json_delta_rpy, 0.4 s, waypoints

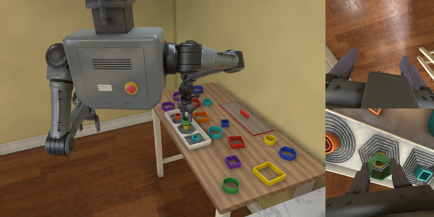R 419 -224 932, 0 0 -100, -54 -84 0, 44. L 231 317 971, 0 0 -100, 0 -100 0, 94. Base. Camera -834 -284 1753, 85 14 -51, 13 -99 -5

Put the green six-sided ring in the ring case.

{"right": {"position": {"x": -0.4, "y": 1.1, "z": -29.6}, "grip": 0.43}, "left": {"position": {"x": -0.3, "y": -0.3, "z": -0.1}}, "base": {"forward": 0.1, "left": -0.1, "turn_left": 0.0}}
